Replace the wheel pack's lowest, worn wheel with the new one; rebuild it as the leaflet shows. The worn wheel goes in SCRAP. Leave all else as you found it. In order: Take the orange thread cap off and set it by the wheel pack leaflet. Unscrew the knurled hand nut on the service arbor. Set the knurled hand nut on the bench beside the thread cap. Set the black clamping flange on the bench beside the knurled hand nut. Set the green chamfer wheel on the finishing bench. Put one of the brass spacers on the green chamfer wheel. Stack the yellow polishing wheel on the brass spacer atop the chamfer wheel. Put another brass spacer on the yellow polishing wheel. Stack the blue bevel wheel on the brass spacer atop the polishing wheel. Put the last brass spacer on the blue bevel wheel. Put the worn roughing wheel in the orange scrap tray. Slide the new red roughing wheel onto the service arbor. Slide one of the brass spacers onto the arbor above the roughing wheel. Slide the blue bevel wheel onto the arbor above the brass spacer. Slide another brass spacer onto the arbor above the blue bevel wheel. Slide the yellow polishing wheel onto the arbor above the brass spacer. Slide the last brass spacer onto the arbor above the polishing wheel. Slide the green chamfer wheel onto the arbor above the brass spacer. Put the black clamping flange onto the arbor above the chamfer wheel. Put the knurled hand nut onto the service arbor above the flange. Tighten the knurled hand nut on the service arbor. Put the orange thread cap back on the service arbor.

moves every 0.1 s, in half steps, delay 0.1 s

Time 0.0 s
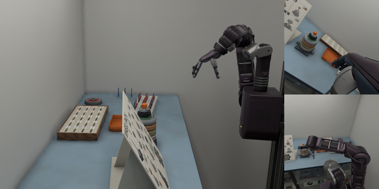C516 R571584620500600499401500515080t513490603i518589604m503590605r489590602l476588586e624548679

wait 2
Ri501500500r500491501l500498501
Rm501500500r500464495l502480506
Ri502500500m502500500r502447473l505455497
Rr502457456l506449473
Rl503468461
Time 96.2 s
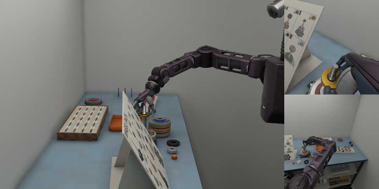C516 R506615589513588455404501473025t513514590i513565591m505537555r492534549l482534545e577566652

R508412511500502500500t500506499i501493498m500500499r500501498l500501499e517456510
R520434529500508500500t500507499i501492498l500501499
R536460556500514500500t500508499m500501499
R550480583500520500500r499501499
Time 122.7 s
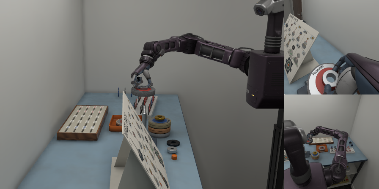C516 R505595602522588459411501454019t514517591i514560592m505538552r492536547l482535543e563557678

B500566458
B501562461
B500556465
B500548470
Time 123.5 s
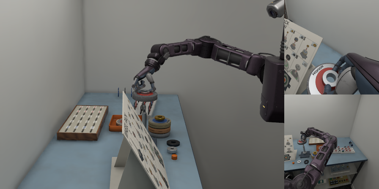C516 R506595586515588455404501470019t514517591i514560592m505538552r492536547l482535543e577557652

B500507495
hold
hold
hold
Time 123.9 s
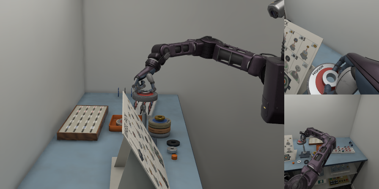C516 R506596587514588455404501471019t514517591i514560592m505538552r492536547l482535543e577557650

hold
hold
hold
hold
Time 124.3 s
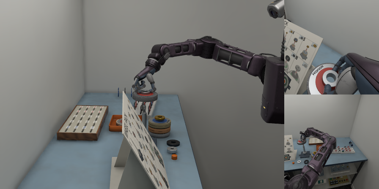C516 R506595586514588455404501471019t514517591i514560592m505538552r492536547l482535543e577557650

R503506504
R503516508500502500500
R504524511
R502524510500502500500
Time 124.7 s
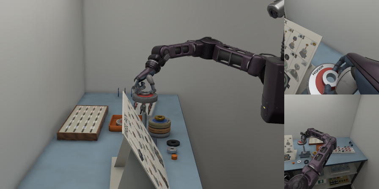C516 R506599588514588455404501472019t514517591i514560592m505538552r492536547l482535543e578559652

R502514505
hold
hold
hold
hold
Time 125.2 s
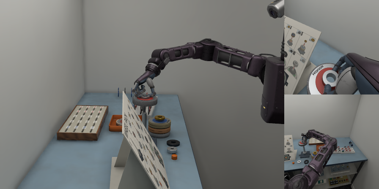C516 R506601589514588455404501472019t514517591i514560592m505538552r492536547l482535543e578560652

hold
R503496499
hold
R503498499
hold
Ri502486494
hold
R502502496
R502514496
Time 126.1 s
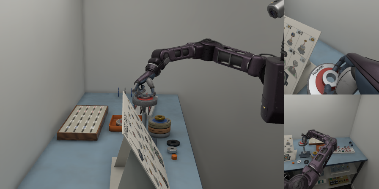C516 R506601589514588455404501472019t514517591i514560592m505538552r492536547l482535543e578561652

R500530496
R502542496
R501546498
R503548499
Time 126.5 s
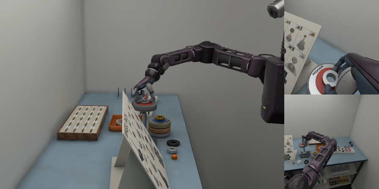C516 R506609589514588455404501472019t514517591i514560592m505538552r492536547l482535543e577564652

R503550499e495518497
R504554497
R502562496
R504576497
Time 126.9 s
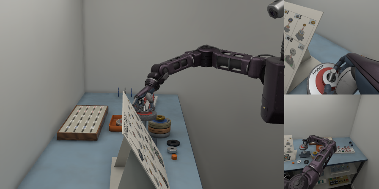C516 R505620589514588455404501472019t514517591i514560592m505538552r492536547l482535543e577569652

R503580499
R504576497
R504562497
R503542499
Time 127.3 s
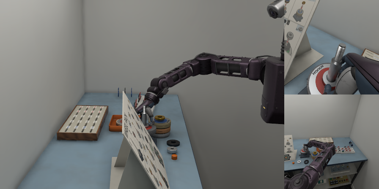C516 R506635589514588455404501472019t513517591i514560592m505538552r492536547l482535543e575578651

R504524497t501507498i501493498
R504510497t501500500i500499500
Rt500498500i500502500
R501496498t500495500i500504500
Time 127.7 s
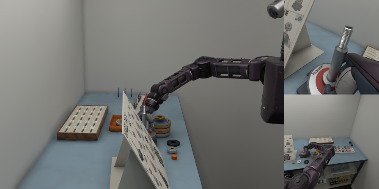C516 R506638589514588455404501472022t513516591i513562593m505538552r492536547l482535543e575580650

R501494498t499492500i499508499m500499502r500500501l500499501
R501496498t499494500i499508499m500500505r500499504l501497503
Rt499498499i499504499m500500505r500499503l500499503
Rm500500505r500499505l500499503
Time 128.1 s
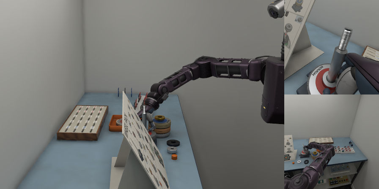C516 R506637589514588455404501472032t513509591i513570592m505537557r492535550l482533545e575580650

Rm500500504r500499504l500501503
R504496497i500499500m500499504r500499504
R504486497l500500502
R501470498e501474503
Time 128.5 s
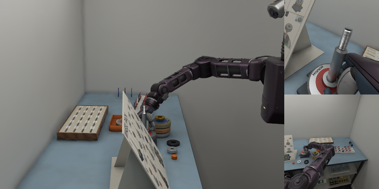C516 R506637589514588455404501472030t512510591i513569592m505537562r492534555l482534548e575579651

R501446498m500500501e504462506
R502426496l500499501
R502414496
R502408496
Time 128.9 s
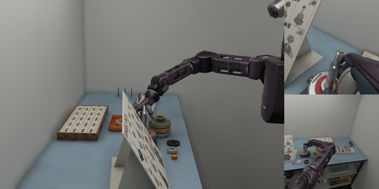C516 R506625589513588455404501473030t512510591i513568592m505537562r492534555l482533549e576572652

R502408496
R503410499
R506416505500502500500e511454505
R511426514500504500500t500499500i500501500
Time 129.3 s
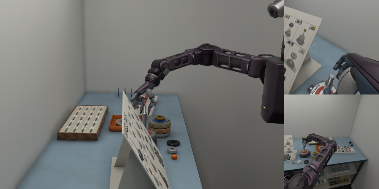C516 R506608589513588455404501473030t512510591i513568592m505537562r492533555l482532550e578564653

R525450536500510500500
R538472560500516500500t500498501i500502501
R550490583500520500500t501498501
R556498592501522498500t501497502i500502502
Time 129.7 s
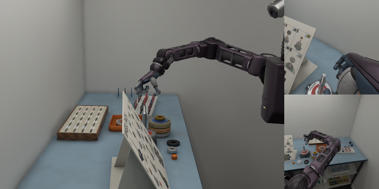C516 R513601602508588454401500484033t513508592i513570593m505537562r492533555l482532550e587559661

R556512592501524498500e585504559
R554528587500522500500t500499502i500502502e582510551
R544554571500518500500i500501501
R533578553500514500500
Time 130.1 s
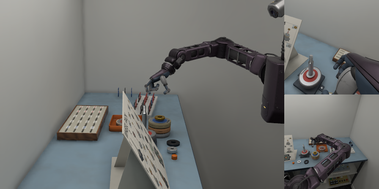C516 R521606617502588453400500497035t513506594i513573594m505537562r492533555l482532550e602561671

R520594529
R508592511
R502572501
R501548498
